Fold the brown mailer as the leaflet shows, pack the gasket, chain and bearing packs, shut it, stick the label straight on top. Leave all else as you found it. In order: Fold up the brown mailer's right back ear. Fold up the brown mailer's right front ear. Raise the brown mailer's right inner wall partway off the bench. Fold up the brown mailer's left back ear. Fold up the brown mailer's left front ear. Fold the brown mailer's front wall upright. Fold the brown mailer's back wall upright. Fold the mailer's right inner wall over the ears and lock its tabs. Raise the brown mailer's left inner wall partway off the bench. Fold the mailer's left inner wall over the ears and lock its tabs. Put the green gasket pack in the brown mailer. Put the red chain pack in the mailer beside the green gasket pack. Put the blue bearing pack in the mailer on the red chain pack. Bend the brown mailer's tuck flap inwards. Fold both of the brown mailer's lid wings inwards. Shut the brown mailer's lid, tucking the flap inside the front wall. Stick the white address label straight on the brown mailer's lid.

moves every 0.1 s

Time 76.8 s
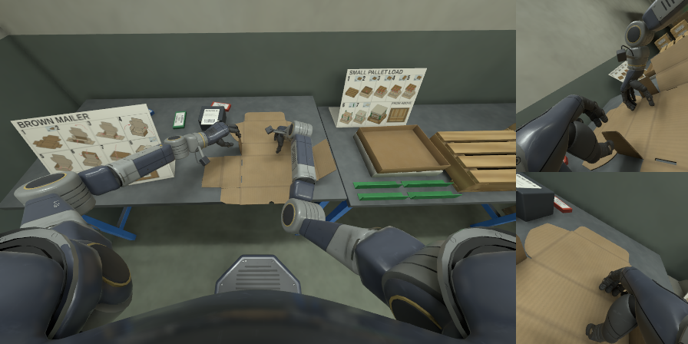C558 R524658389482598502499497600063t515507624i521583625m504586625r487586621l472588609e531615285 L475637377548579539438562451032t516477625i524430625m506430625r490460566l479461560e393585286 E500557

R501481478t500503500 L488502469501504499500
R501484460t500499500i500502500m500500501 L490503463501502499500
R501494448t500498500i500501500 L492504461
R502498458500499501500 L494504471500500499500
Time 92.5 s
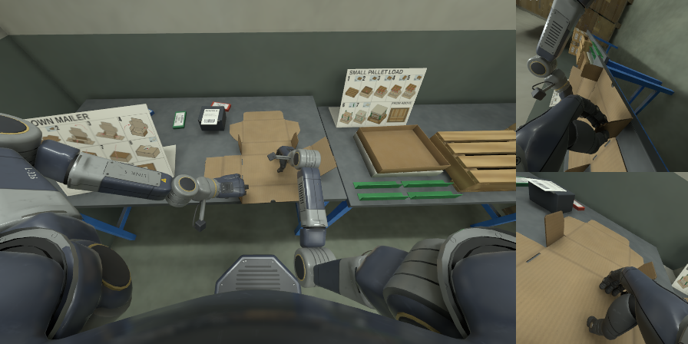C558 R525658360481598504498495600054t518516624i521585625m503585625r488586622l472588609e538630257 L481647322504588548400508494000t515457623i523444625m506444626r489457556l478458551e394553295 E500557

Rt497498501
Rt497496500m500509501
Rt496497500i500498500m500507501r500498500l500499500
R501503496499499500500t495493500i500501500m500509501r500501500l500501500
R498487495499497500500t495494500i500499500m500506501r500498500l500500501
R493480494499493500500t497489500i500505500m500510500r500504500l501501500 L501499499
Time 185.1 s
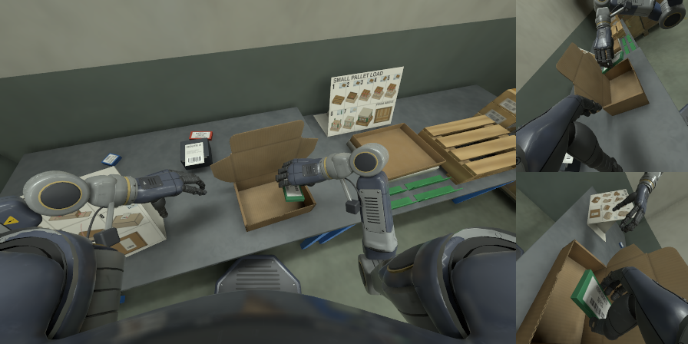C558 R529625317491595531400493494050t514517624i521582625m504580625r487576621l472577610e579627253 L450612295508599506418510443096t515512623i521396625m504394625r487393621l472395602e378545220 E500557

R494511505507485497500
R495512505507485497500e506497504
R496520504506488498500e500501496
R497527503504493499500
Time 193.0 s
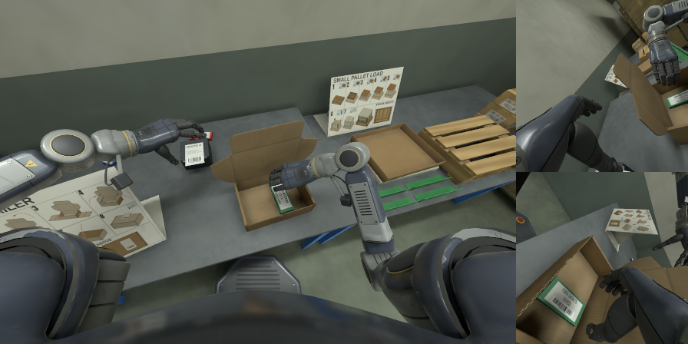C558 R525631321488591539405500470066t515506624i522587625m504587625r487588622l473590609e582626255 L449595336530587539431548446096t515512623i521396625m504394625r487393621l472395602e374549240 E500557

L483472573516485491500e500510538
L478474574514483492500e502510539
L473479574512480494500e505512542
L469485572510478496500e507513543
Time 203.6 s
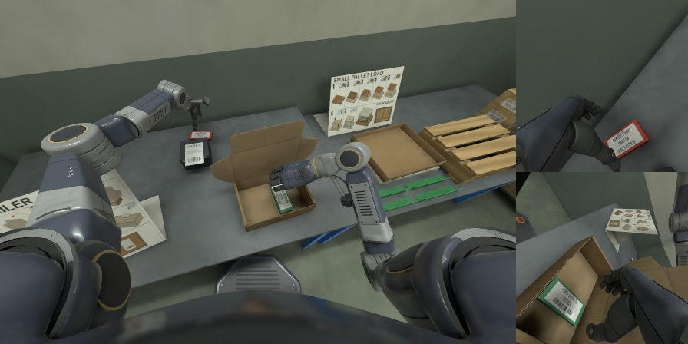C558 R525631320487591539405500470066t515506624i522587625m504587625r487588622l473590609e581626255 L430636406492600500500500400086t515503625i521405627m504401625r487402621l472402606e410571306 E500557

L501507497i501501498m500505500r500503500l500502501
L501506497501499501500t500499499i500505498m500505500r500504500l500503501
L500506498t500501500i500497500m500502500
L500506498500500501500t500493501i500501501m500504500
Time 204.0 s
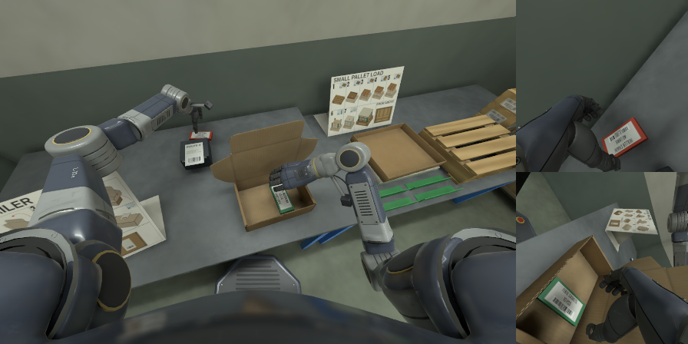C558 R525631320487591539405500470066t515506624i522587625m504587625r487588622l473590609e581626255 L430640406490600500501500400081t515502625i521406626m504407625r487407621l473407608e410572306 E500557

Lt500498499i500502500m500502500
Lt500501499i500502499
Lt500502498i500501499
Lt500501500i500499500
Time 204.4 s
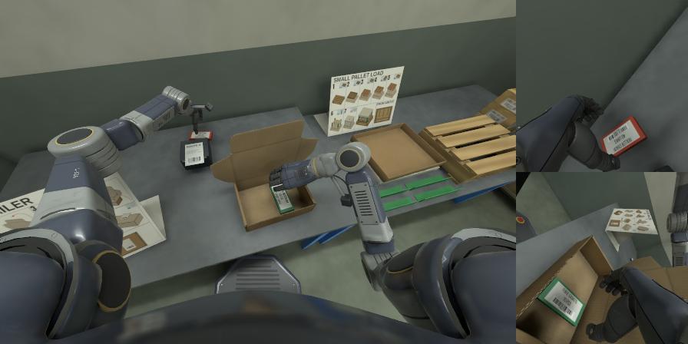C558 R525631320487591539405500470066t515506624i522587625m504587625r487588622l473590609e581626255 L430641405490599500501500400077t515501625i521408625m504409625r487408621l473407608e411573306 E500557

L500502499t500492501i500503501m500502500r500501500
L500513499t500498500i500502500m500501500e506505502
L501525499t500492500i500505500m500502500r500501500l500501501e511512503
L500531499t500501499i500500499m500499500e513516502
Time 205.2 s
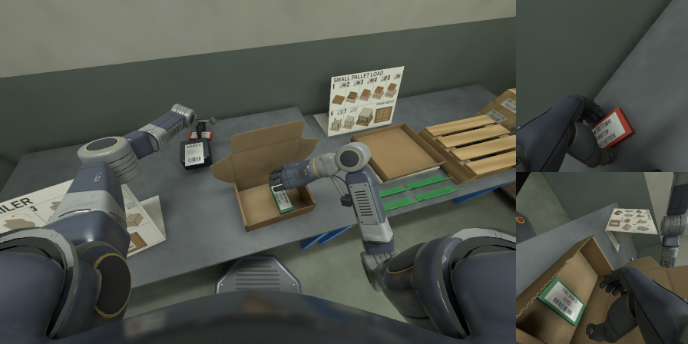C558 R525631320487591539405500470066t515506624i522587625m504587625r487588622l473590609e581626255 L430658405490599500501500400058t515488625i521415625m504414625r488411621l472409609e417581307 E500557

L501501499
hold
Lt500498500i500501500m500501500r500503500l500502500
Lt501488499i500506500m500503500
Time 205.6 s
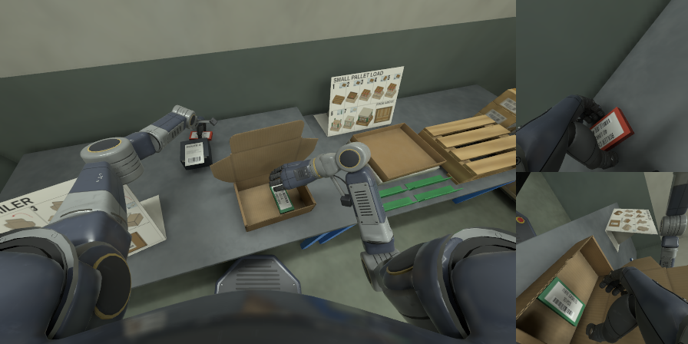C558 R525631320487591539405500470066t515506624i522587625m504587625r487588622l473590609e581626255 L430658406490599500501500400067t515494625i521413625m504412625r488412621l473410609e418581307 E500557

Lt501477498i500512500m500506500r500502500
Lt501476496i500515499m500508499
Lt500490499i500507500m500504500r500506500l500507500
Lt500498500i500508500m500505500r500511500l500512500
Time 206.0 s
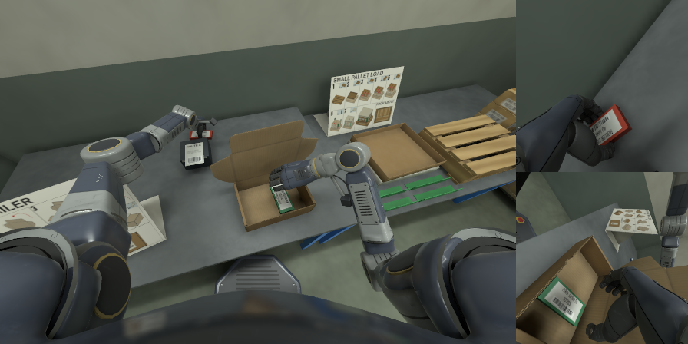C558 R525631320487591539405500470066t515506624i522587625m504587625r487588622l473590609e581626255 L431658406490599500501501400048t516480624i521417626m504417625r488415621l473414609e418581307 E500557

Lt500499500i500504500m500503500r500504500l500504500
Lt500499500i500499500m500499500r500495500l500493500
Lt500495500i500501500m501500500r500501500l500501500
Lt500489499i500504500m500502500r500501500l500504500
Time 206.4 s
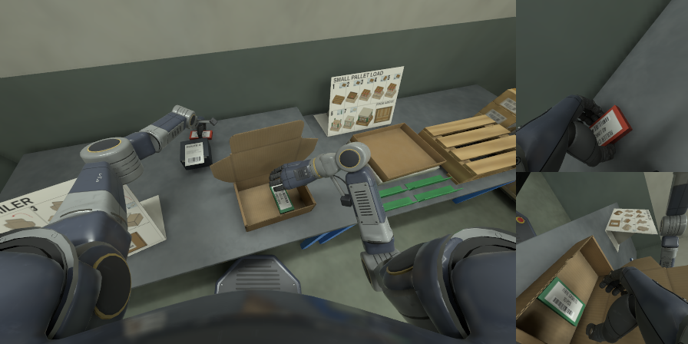C558 R525631320487591539405500470066t515506624i522587625m504587625r487588622l473590609e581626255 L431658406490599500501500400049t516482624i520418626m504418625r487417622l472416609e418581307 E500557

Lt500484497i500509499m500505499
Lr500502500
Lt501477494i500513498m500507498r500504500
Lt502473492i500516498m500508498
Lt502471492i500517498m500509499r500505499
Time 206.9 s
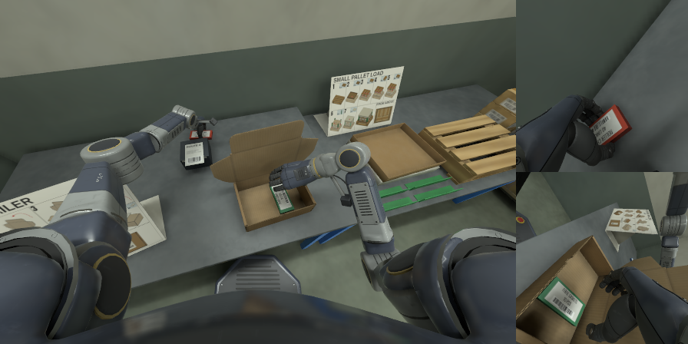C558 R525631320487591539405500470066t515506624i522587625m504587625r487588622l473590609e581626255 L431658406490599500501500400046t516480624i520418625m504418625r487419622l472421609e418581307 E500557

hold
hold
hold
R503499498499503501500 L500487498
R506499497498505501500 L500472498
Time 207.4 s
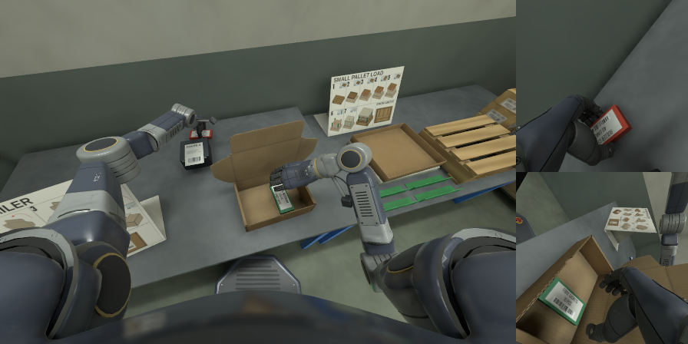C558 R526631320488592538404499473066t515506624i522587625m504587625r487588622l473590609e581626254 L431655405490599500501500400046t516480624i520418625m504419625r487419621l472421609e417580307 E500557

R507498496497506501500 L499456499
R507498495497506501500 L500447498t500471491e485473499
R508498495497506501500 L501444495e485470499
R508499496497507501500 L501448489e482473493
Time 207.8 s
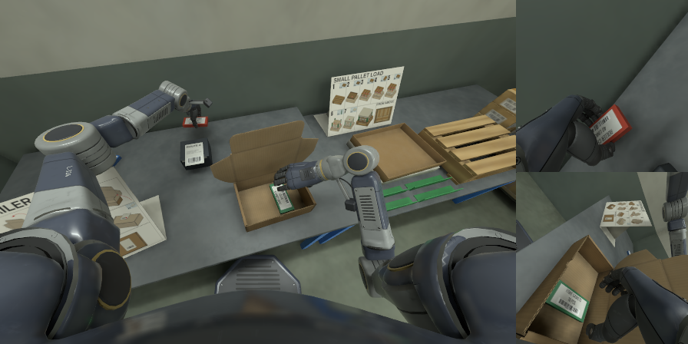C558 R529630318490593535402496482066t515506624i522587625m504587625r487588622l473590609e579627251 L431633404489599500501500400046t516480624i520418625m504419625r487419621l472421609e409569306 E500557

R508499496497507501500 L501462473500504500500e471480482
R507498496497506501500 L501475456500509500500e461486470
R507498496497506501500 L500484447499511500500e462490466
R507498496497506501500 L501488446499511499500e467492465
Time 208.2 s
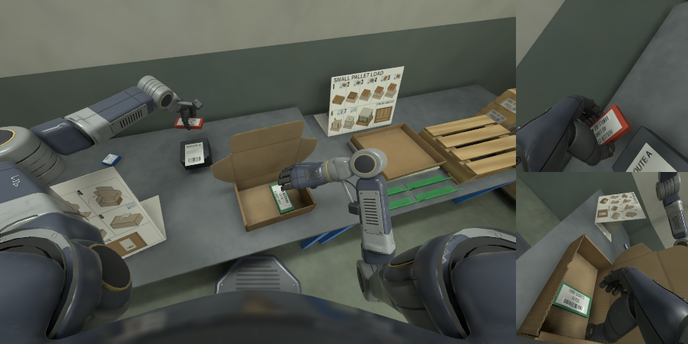C558 R533630317491595531401494492066t515506624i522587625m504587625r487588622l473590609e577628248 L431623385489599502488500401046t516479624i520418625m504419625r487419621l472421609e393562294 E500557

R507499496497506501500 L502489447500510499500e471494464
R508499496497507502500 L502489446500510500500e474495462
R508499497497507502500 L502489446499511500500e477494461
R508499496497506501500 L502488447499511500500e479492459
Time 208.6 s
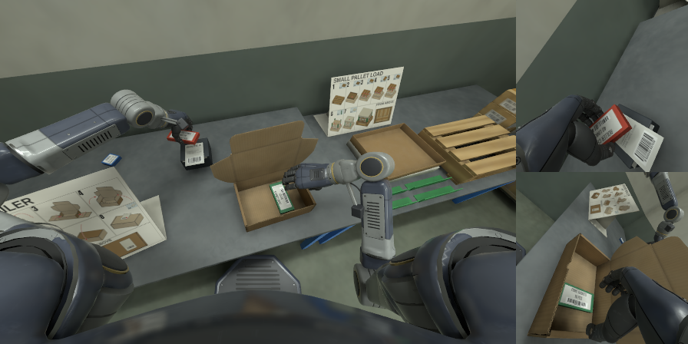C558 R536630316492596528400491501066t515506624i522587625m504587625r487588622l473590609e575629246 L431619365489599503475501403046t516479624i520418625m504419625r487419621l472421609e381559276 E500557

R507499496497506501500 L503488447499510499500e482493459
R507498497497506501500 L503488447499510499500e487492458
R508498496497506501500 L505490446500511500500e489493456
R509499496498506501500 L508492446500511500500e492494456
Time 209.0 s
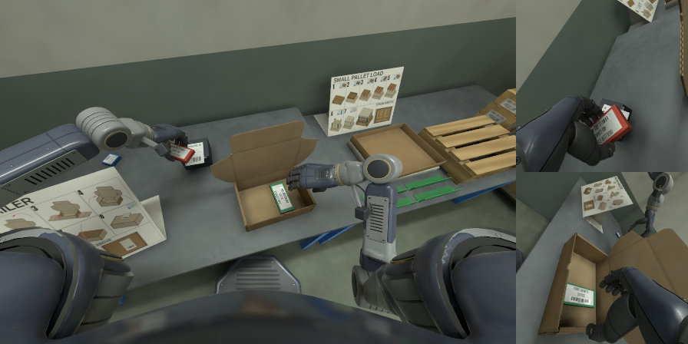C558 R539629314493597524401490512066t515506624i522587625m504587625r487588622l473590609e573630245 L433614339490599505458501409046t516479624i520418625m504419625r487419621l472421609e374556257 E500557

R508499496497507501500 L511493447499512500500e495497458
R507498496497507501500 L513495448499514500500e498497459
R508498497497506501500 L517498449500516499500e502498461
R508499497497506501500 L521499450500517499500t499471491m501509498r501504500e502500462
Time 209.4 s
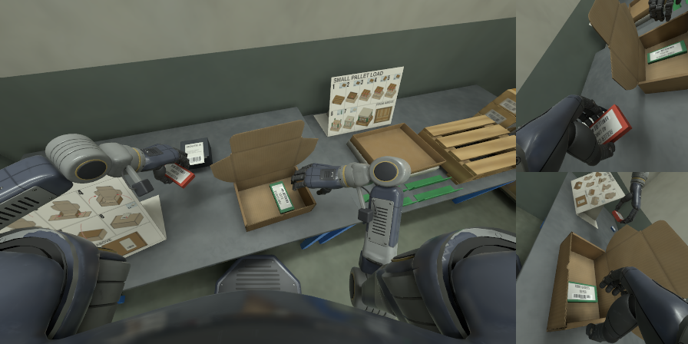C558 R542628313493598520403489522066t515506624i522587625m504587625r487588622l473590609e571630243 L439613316492599507439500421046t516479624i520418625m504419625r487419621l472421609e373554238 E500557

R508499496497506501500 L525501453500518500500e504503472
R508499496497506501500 L530504458500518500500e503503485
R508499497497506501500 L536506467499517499500e499505505
R508498497497506501500 L541508478499516499500e495507529
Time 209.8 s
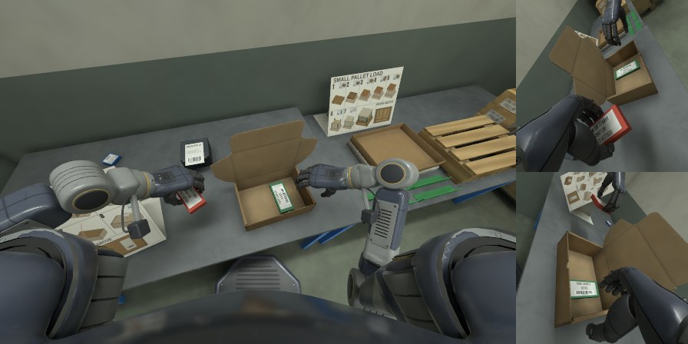C558 R546628312493598516406488532066t515506624i522587625m504587625r487588622l473590609e570631243 L452616300494599508421500439046t515479624i521418625m504418625r488418622l472421609e374556232 E500557

R507499497497507502500 L546510491500513500500e497516558
R507499497497507502500 L549512503500510500500
R508499497497506501500 L550512512500509500500
R508499496497506501500 L549512516500508500500
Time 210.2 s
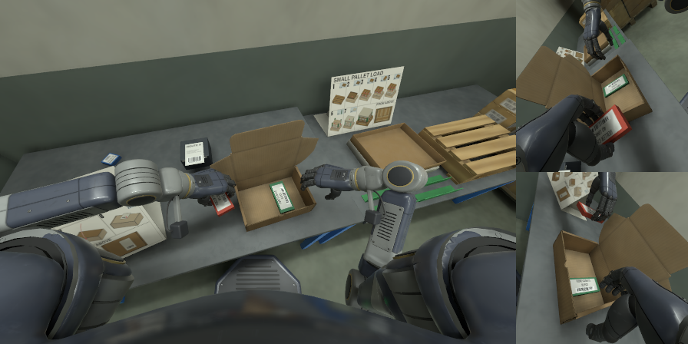C558 R549627311493599512410488542066t515506624i522587625m504587625r487588622l473590609e569631242 L474621302495599509412499453046t515479624i521418625m504418625r488418622l472421609e376565262 E500557

R508499496497506501500 L550512517500508499500
R508498495497506501500 L549512518501508499500
R508498496497507501500 L548512518501508500500
R508499496497507501500 L547513517501508500500e540512544
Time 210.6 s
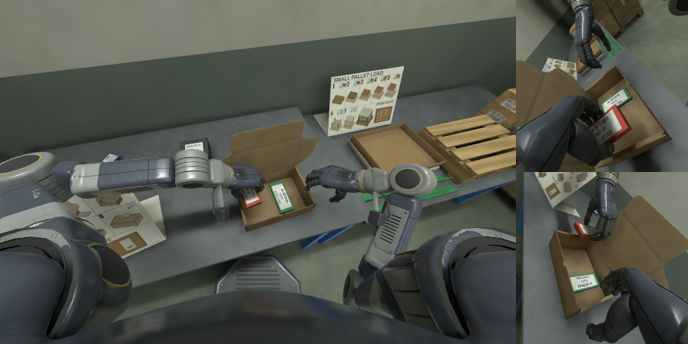C558 R552627309492599508415489551066t515506624i522587625m504587625r487588622l473590609e567631241 L495627310496599509407499464046t515479624i521418625m504418625r488418622l472421609e392574290 E500557

R508499496497506501500 L539522515501507499500e535512530
R506498496498505501500 L528529511501505499500
R503498497499503501500 L514520506
hold
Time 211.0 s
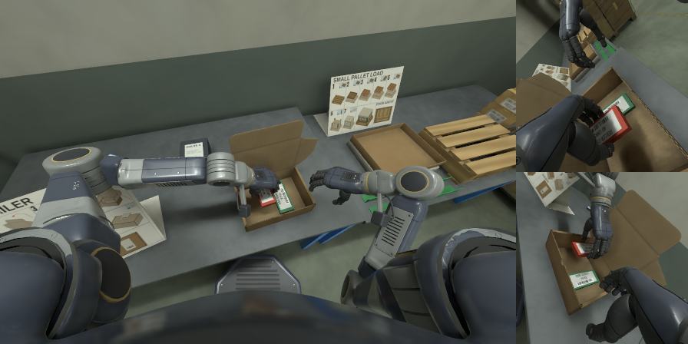C558 R554627308491599506419489557066t515506624i522587625m504587625r487588622l473590609e566631240 L505637315496599510405500469046t515479624i521418625m504418625r488418622l472421609e404580299 E500557

hold
L499498499t502472491
hold
hold
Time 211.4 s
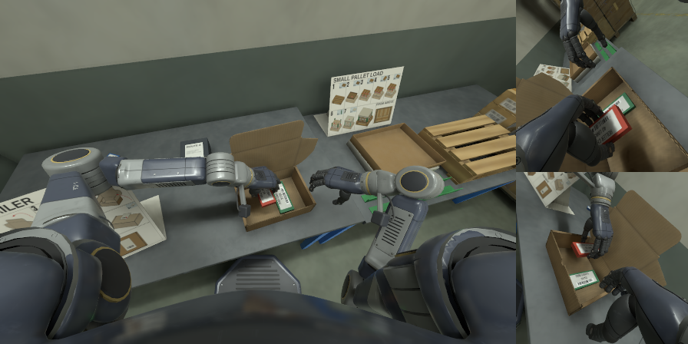C558 R554627308491599506418489557066t515506624i522587625m504587625r487588622l473590609e566631240 L505637315497599510405500469046t516479624i521418625m504418625r488419622l472421609e404580299 E500557

hold
L499499500
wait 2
L500499499
hold
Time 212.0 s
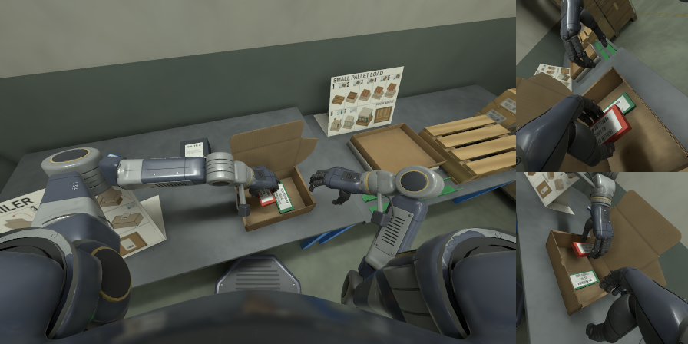C558 R554627308491599506418489557066t515506624i522587625m504587625r487588622l473590609e566631240 L505637315497599510405500469046t516479624i521418625m504418625r488419622l472421609e404580299 E500557

L500506499
L500518498
L500526498
L500528498
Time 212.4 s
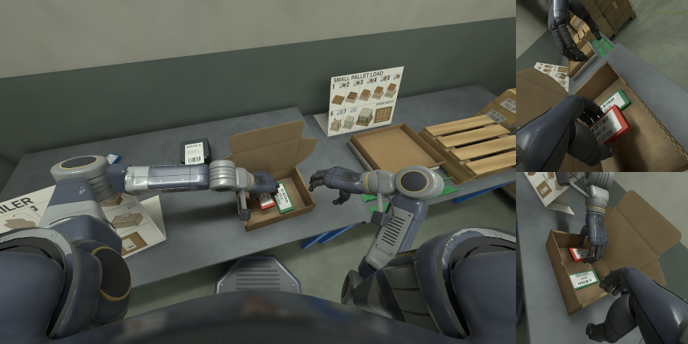C558 R554627308491599506418489557066t515506624i522587625m504587625r487588622l473590609e566631240 L505645315497599510405500469046t516479624i521418625m504418625r488419622l472421609e404585297 E500557

L500527498
L500524498
L500519498500501500500
L500514498
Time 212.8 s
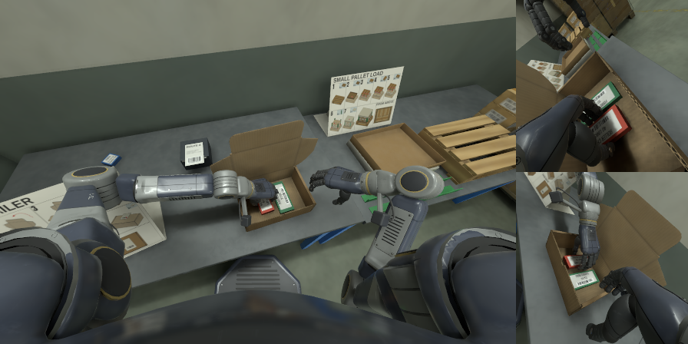C558 R554627308491599506418489557066t515506624i522587625m504587625r487588622l473590609e566631240 L505655314497599510405500470046t516479624i521418625m504418625r488419622l472421609e405591295 E500557

L500508499t500476493i500515498m500508498e501502500
Lt500479495i500513499r500504499e501499501
L500500499t500489498i500506499m500504499r500502500
Lt500499500i499500500m500500501r500499500
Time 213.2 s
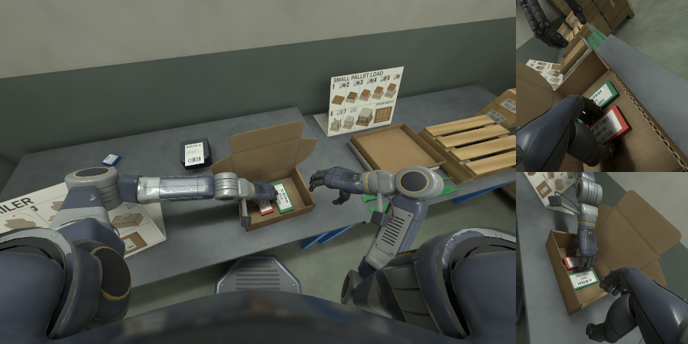C558 R554627308491599506418489557066t515506624i522587625m504587625r487588622l473590609e566631240 L505658314497599510405500470047t516481624i521418625m504418625r488419622l472421609e405592295 E500557

R499500499 Lt500501500i500498500m500498500r500498500l500498500
Lt500501500i500497500m500497500r500497500l500497500
hold
Lt500502500i500498500m500497500r500497500l500497500
Lt500503499i500499500m500499500r500499500l500497500
Li500502500m500502500r500502500
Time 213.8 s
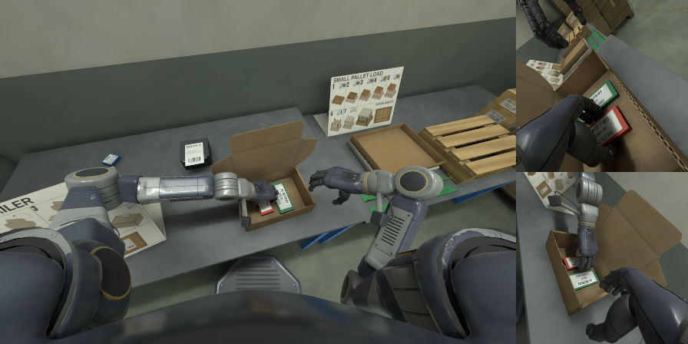C558 R554627308491599506418489557066t515506624i522587625m504587625r487588622l473590609e566631240 L505657314497599510405500470054t516484624i521415625m504414625r488415622l472416609e405592295 E500557

Lt500508500i500501500m500501500r500499500l500498500
Lr500499500l500498500
Lt500505501l500498500
hold
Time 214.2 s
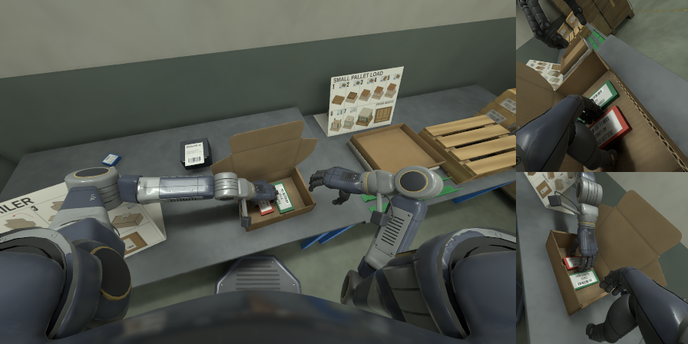C558 R554627308491599506418489557066t515506624i522587625m504587625r487588622l473590609e566631240 L505657314497599510405500470061t515492625i521416625m504415625r488415622l472413609e405592295 E500557

hold
hold
L500486499i500499500m500499500r500499500l501499500
L500470500
L499458499
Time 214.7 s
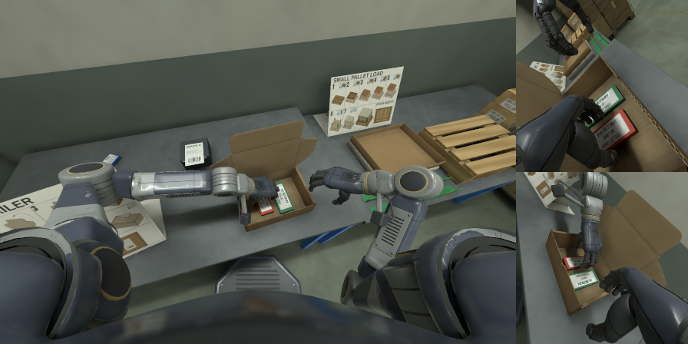C558 R554627308491599506418489557066t515506624i522587625m504587625r487588622l473590609e566631240 L505649314497599510405500470062t515492625i521415625m504415625r488414622l473412609e405589296 E500557

L498452498t500501500i500499500m500499500e495472511
L489453495500499500500e488470504
R500499499 L478459490500498500500i500499500m500499500r500499500l500499500
L465471486500498500500
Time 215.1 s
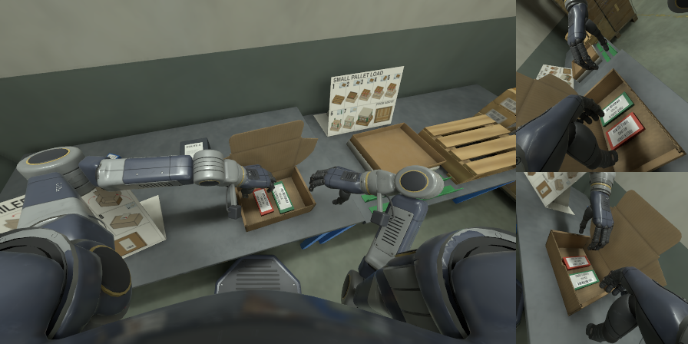C558 R554627308491599506418489557066t515506624i522587625m504587625r487588622l473590609e566631240 L500631312497599510405501469063t515493625i521414625m504414625r488414622l473411609e398577296 E500557

L457481482499498500500t500501500i500499500m500499500r500499500l500499500
L453485480499497500500m500499500r500499500e458478452
L452486481500497501500t500502500i500498500m500498500r500499500l500499500e461474445
L453487481500497501500m500499500r500499500e467472438
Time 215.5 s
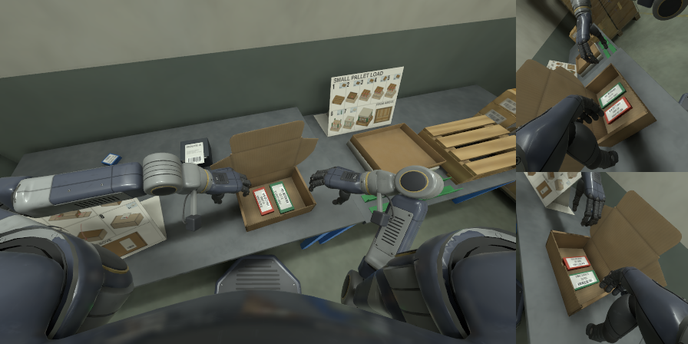C558 R554627308491599506418489557066t515506624i522587625m504587625r487588622l473590609e566631241 L478623304497599510407500464066t515494625i521413625m504412625r488412622l473410609e381567276 E500557

L453487481499497500500m500499500r500498500
L452486485499498500500m500499500
L452486491500497500500t500501500i500499500l500498499
L455488500500493500500m500499500
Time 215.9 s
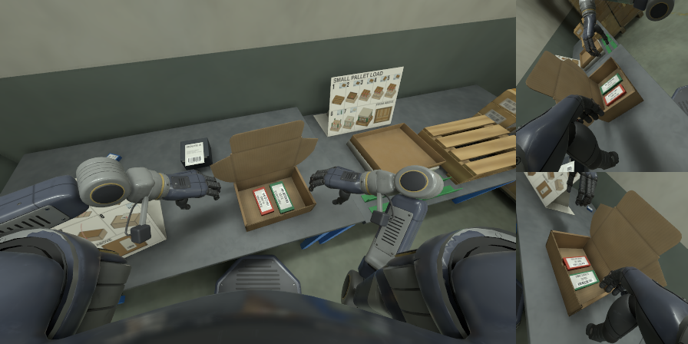C558 R554627308491599506418489557066t515506624i522587625m504587625r487588622l473590609e567631241 L457617299497599510409501459068t515495625i521412625m504411625r488411622l473411609e373556242 E500557

L460490510499490500500t500502500i500498500m500499500r500499500
L466492521499486500500m500499500l499496499
L472494528499483500500m500498500r500499500e500490498
L476495534499482500500m500499500r500499500
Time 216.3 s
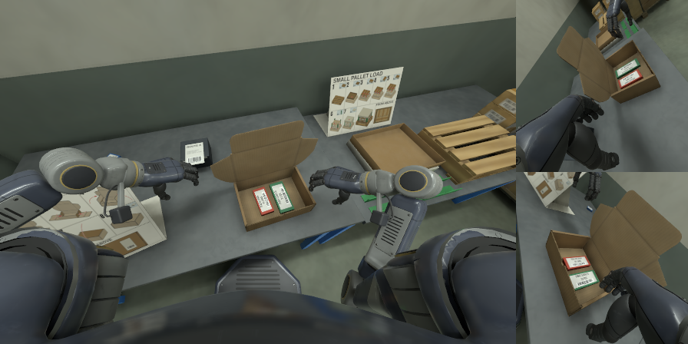C558 R554627308491599506418489557066t515506624i522587625m504587625r487588622l473590609e566631241 L444614307496600508418501443071t515496625i521410625m504410625r487410622l473409609e374554231 E500557

L479496538500482500500t500501500i500499500m500499500r500499500l500498499
L480498540500482500500
L480498541500481500500t500501500i500499500m500499500r500499500e499492527
L479499543500482500500e500492529
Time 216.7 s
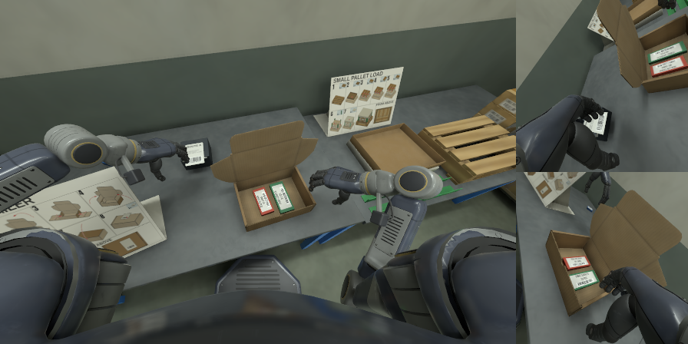C558 R554627308491599506418489557066t515506624i522587625m504587625r487588622l473590609e566631241 L433613327494600505440500420073t515497625i521409625m504409625r487409622l473410609e373550241 E500557

L479500544500483500500t500501500i500499500m500498500r500498500l499496499e501494530
L479501545500483500500m500499500r500499500e502497531
L478503546501484500500t500502500i500499500m500499500r500499500l499496499e504499532
L478504546501484500500i500499500
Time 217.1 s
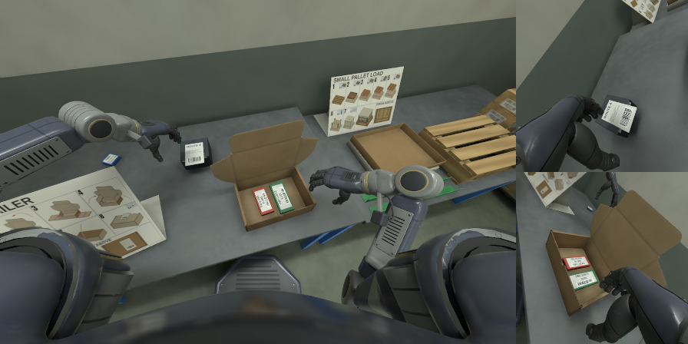C558 R554627308491599506418489557066t515506624i522587625m504587625r487588622l473590609e567631241 L425614345494600503459500409075t515498625i521408625m504408625r487408622l472406608e375549255 E500557

L478504546500484500500i500498500m500499500r500499500
L478504546500484500500m500499500r500499500e509503535
L480504542500485500500l500498499e510503532
L488503525501491501500e507503520
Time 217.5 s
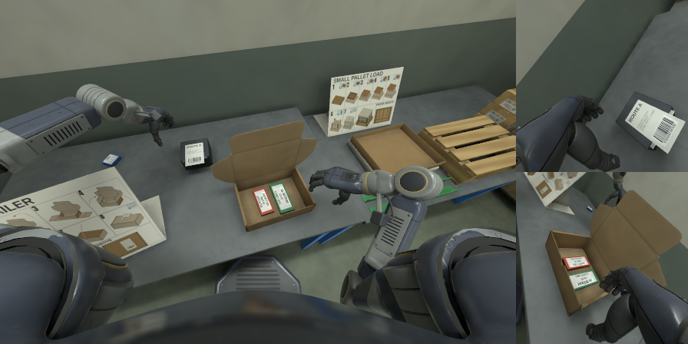C558 R554627308491599506418489557066t515506624i522587625m504587625r487588622l473590609e566631240 L414616367494600501484500401077t515499625i521407625m504407625r487407622l473407608e378551270 E500557

L496501507e503500507
hold
hold
L501499499500500500500
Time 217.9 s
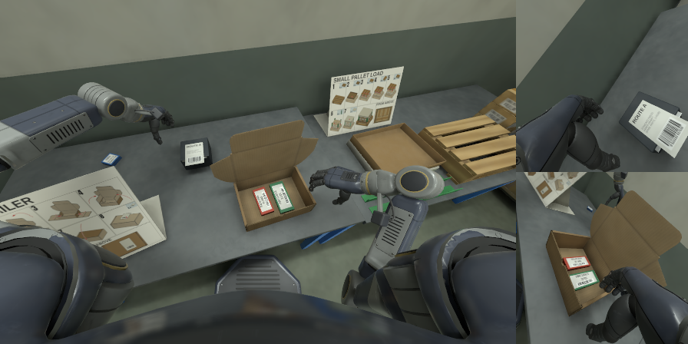C558 R554627308491599506418489557066t515506624i522587625m504587625r487588622l473590609e567631241 L414616367493600502484500401078t515499625i521407625m504407625r487407622l473408608e379550271 E500557

hold
B500502500
B498509498
B497518496
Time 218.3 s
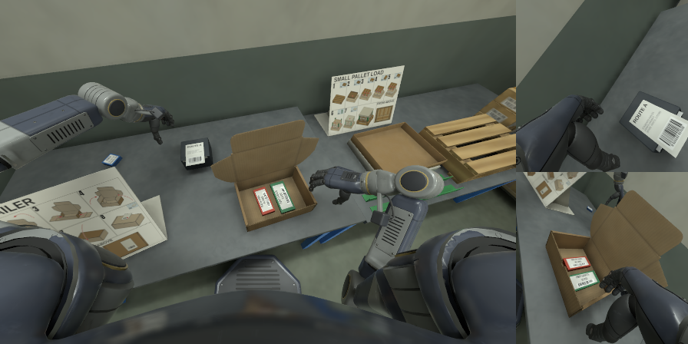C558 R553627308490599506418489557066t515506624i522587625m504587625r487588622l473590609e566631240 L413616367493600501484500401078t515499625i521406625m504407625r487407622l473408608e378550271 E500557

B496527494
B494535493
B493543491
B492549489
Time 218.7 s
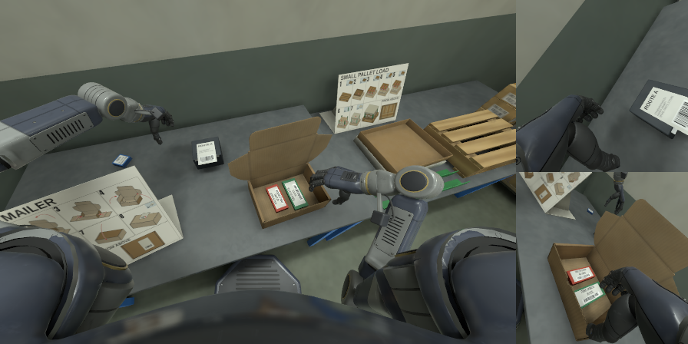C558 R554627308491599506418489557066t515506624i522587625m504587625r487588622l473590609e569631241 L414616367493600501485500401078t515499625i521407625m504407625r487407622l473408608e381550271 E500557

L499500499 B491554488
B490559487
B490562487
B490564486
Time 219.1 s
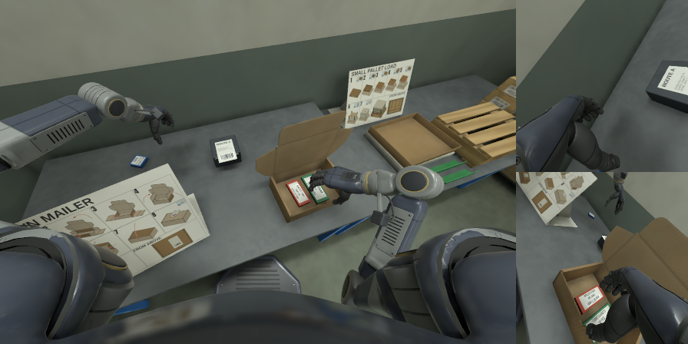C558 R554627308491599506418489557066t515506624i522587625m504587625r487588622l473590609e566631241 L414616367493600501484500401078t515499625i521406625m504407625r487407622l473408608e379550272 E500557

B490564486
B490563486
B490561487
B491557488
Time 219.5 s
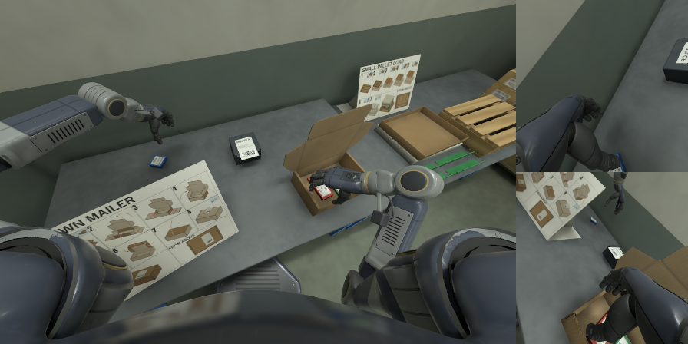C558 R554627308491599506418489557066t515506624i522587625m504587625r487588622l473590609e570631241 L414616367493600501484500401078t515499625i521407625m504407625r487407622l473408608e382550272 E500557

B492552489
B492546490
B493539491
B495531493
